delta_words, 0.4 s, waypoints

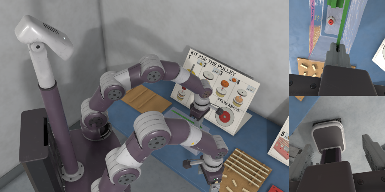R 228 1086 636, 0 100 0, 23 0 -97, 94. L 247 1164 991, 1 100 -2, 67 1 75, 5. Base. Camera 1319, 0 70 71, 100 0 0

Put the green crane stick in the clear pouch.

R left 1 away 1 L down 50 near 4 tipnear 11 tipright 12 close 5 B500500500
